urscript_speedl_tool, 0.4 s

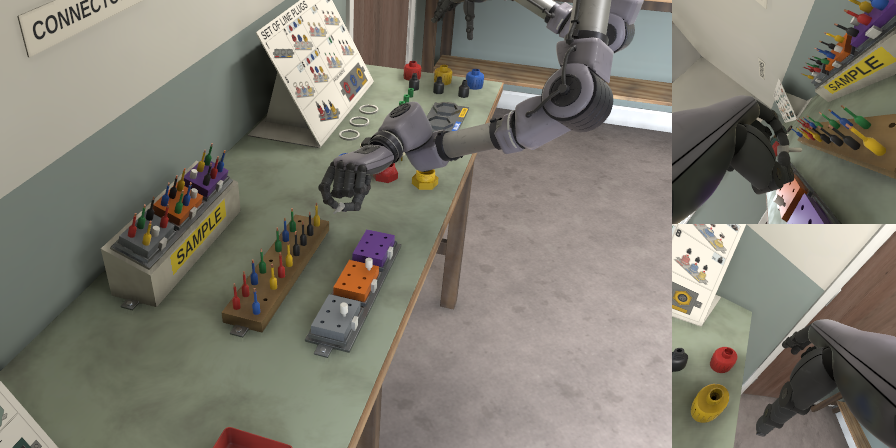R 329 644 1939, -19 97 13, -73 -23 64, 96, tips 15 -12 123, 26 105 124, 5 106 125, -16 106 122, -40 102 103. L 4 687 1055, -26 78 -56, 68 56 47, 1, tips 15 -34 108, 22 -55 110, 5 -45 63, -12 -43 56, -28 -40 51. Base. Camera 786, 0 56 83, 100 0 0

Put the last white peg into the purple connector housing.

speedl(in_tool([0.000, 0.000, 0.000, 0.00, 0.00, 0.00]), a=5) # right
rq_move(0) # right
set_thumb([0.000, 0.000, 0.000]) # right
set_index([0.000, 0.000, 0.000]) # right
set_middle([0.000, 0.000, 0.000]) # right
set_ring([0.000, 0.000, 0.000]) # right
set_little([0.000, 0.000, 0.000]) # right
speedl(in_tool([-0.056, 0.018, 0.027, 0.26, -0.35, 0.99]), a=5) # left
rq_move(255) # left
set_thumb([0.000, 0.008, 0.003]) # left
set_index([0.001, -0.005, 0.004]) # left
set_middle([0.000, 0.000, 0.000]) # left
set_ring([0.000, 0.000, 0.000]) # left
set_little([0.000, 0.000, 0.000]) # left
set_base([0.000, 0.000, 0.000])
